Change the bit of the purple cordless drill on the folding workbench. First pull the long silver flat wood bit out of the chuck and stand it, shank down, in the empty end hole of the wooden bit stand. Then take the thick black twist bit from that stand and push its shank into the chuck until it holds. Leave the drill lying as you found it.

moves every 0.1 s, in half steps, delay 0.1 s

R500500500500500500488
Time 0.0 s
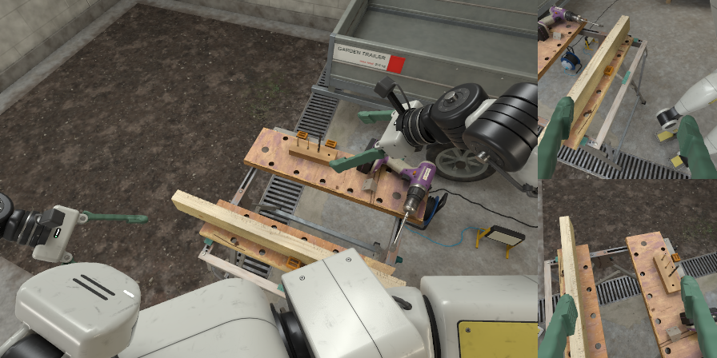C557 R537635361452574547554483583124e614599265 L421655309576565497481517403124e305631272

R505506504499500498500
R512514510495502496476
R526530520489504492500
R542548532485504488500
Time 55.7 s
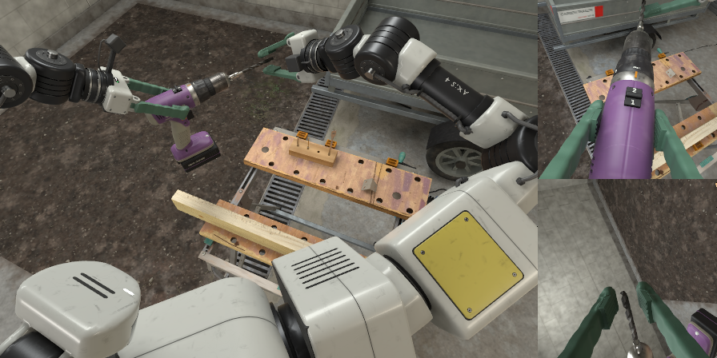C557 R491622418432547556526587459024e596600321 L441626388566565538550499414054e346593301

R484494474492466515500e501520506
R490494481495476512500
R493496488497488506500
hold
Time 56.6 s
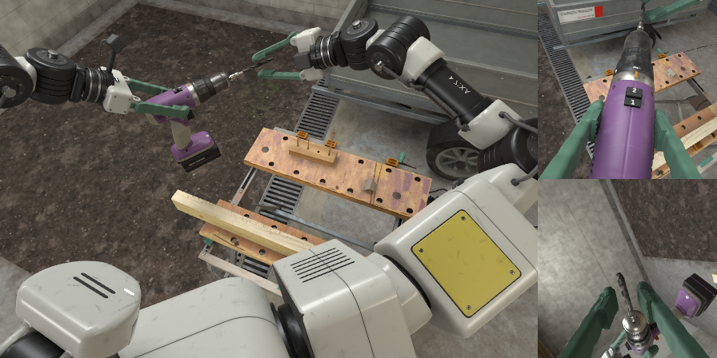C557 R488621414417541537526588459024e596602322 L441626388566565538550499414054e346593301

R501500497
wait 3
R499498498
R497498499
R496500502
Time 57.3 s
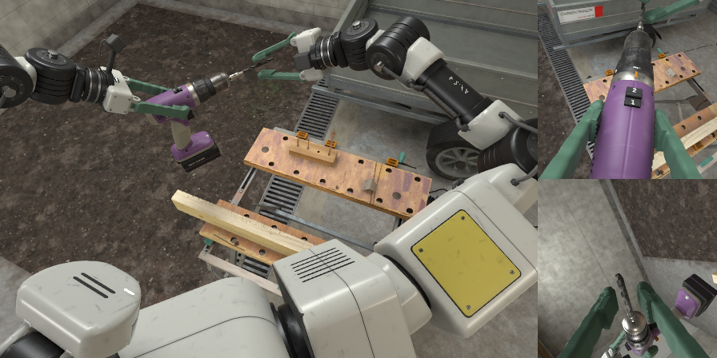C557 R488621414417541537526588460024e595602322 L441626388566565538550499414054e346593301

R497500504
R497498504
hold
hold
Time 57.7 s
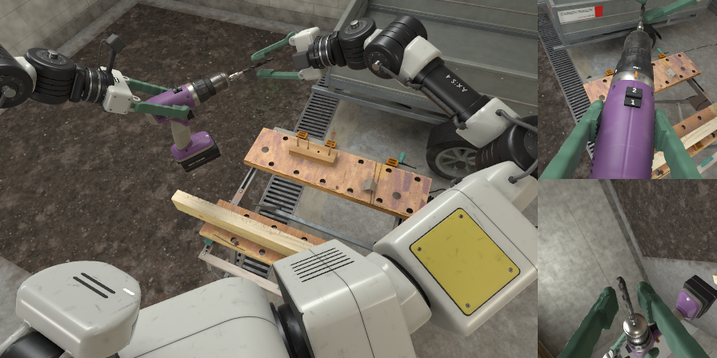C557 R487621415417542537526588459024e595602323 L441626388566565538550499414054e346593301

R501498497500500500476
hold
hold
hold
hold
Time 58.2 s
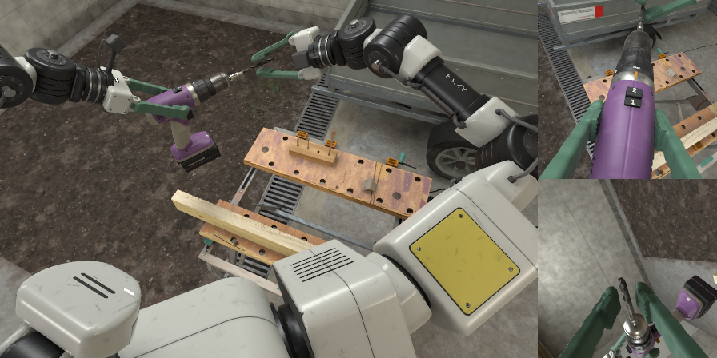C557 R487622415417542537526588459008e595602323 L441626388566565538550499414054e346593301

hold
hold
R502498499
hold
R505498502
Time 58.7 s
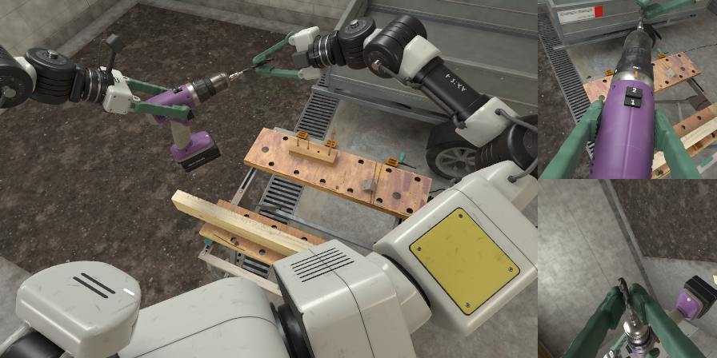C557 R487621415417542537526588459006e595602323 L441626388566565538550499414054e346593301

R508498503
R510498502
R510498502
hold
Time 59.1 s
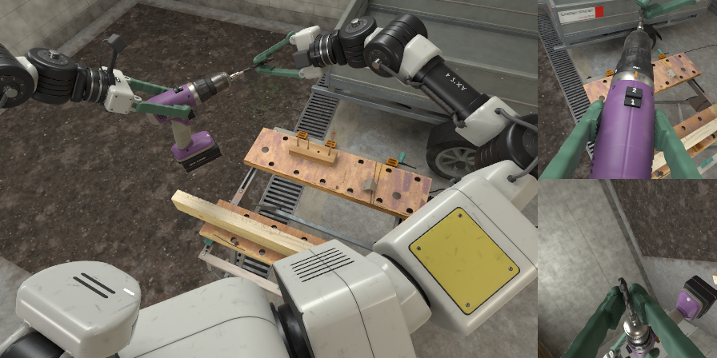C557 R487621416417542537526588459006e595602323 L442626389566565538551499414054e347593301

hold
R501498497500500500500
hold
hold
hold
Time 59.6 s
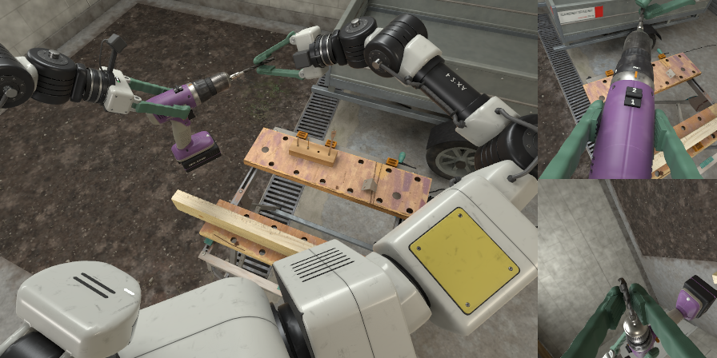C557 R487622415417542536526588459006e595602323 L442626388566565538550499414054e346593301

R501498497
hold
hold
hold
R501498497
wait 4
R501498497500500500518
hold
hold
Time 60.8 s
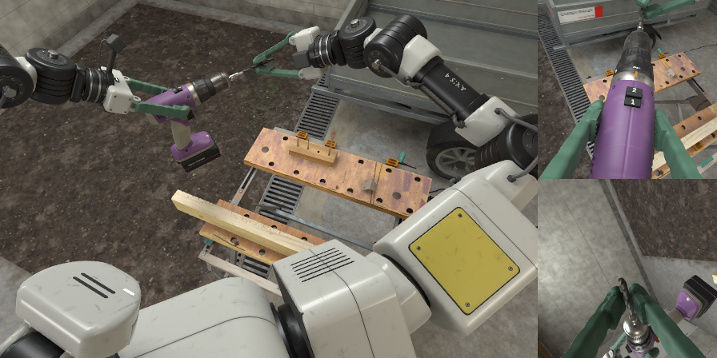C557 R487622415417542536526588459007e594602323 L441626388566565538550499414054e346593301

hold
hold
hold
R505496497500500500513
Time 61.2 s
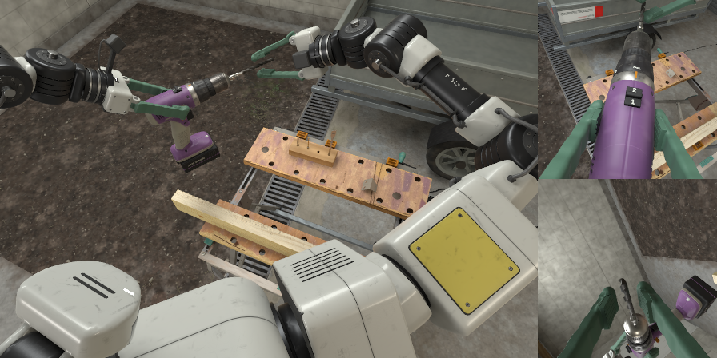C557 R487622415417542536526588459024e595602323 L441626388566565538550499414054e346593301

R518492495
R532488488500502500513 L500492496
R540488477497502504500 L503496494501496497500
R541494462490504507506 L511502492500492496500
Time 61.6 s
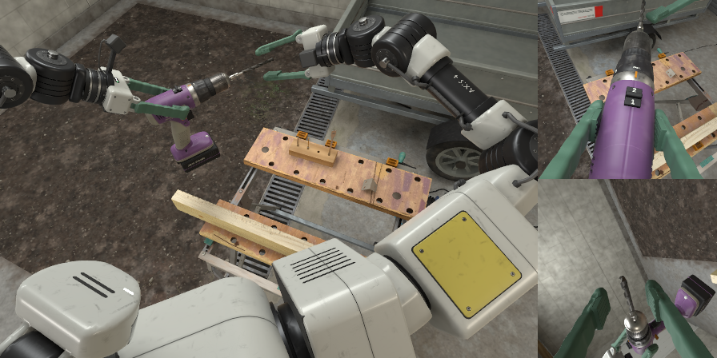C557 R492620414417541537525587459045e596602321 L441626388566565538551499414054e346593301

R536510449480506513500 L520510487498488492500
R527530440470508520506 L527518483495484491500
R518552436460512528500 L535528481494478489500
R512562433455512531506 L543530479494476489500
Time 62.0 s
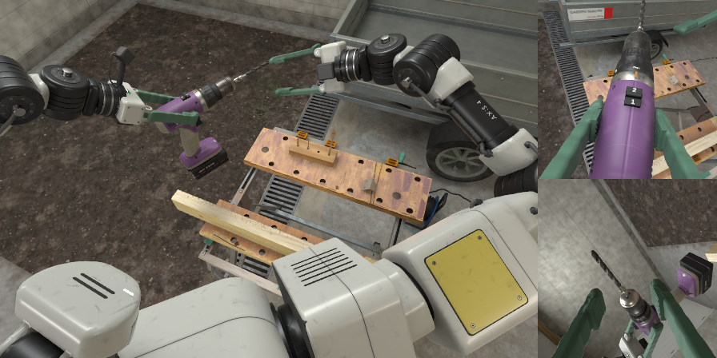C557 R499626401414537535509579439056e605614309 L447632386563563545563493422054e345599302

R508564430453512531500 L547532477493476488500
R504568430453512531504 L544532477493474488500
R496570432455512531500 L542536478492474489500
R489570436453512531505 L544534477492476489500
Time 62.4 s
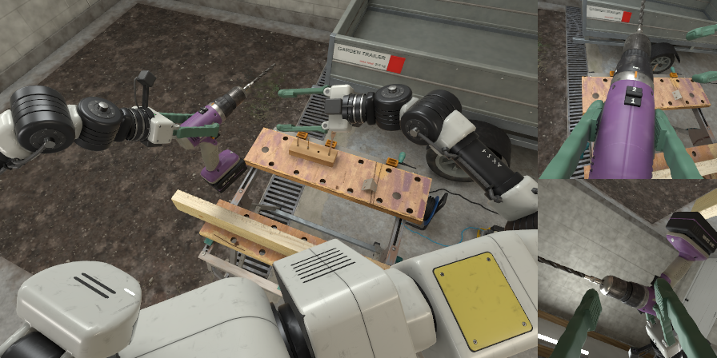C557 R500641387410528532486552416066e611627295 L457641382557561555576484438054e349606305

R482572437452510530500e511534451 L544532477492476489500
R476574438452508530504e508522460 L544530477494476489500
R473578440452508530500 L544530477494476489500
R475574443453508527500 L542530476492476489500
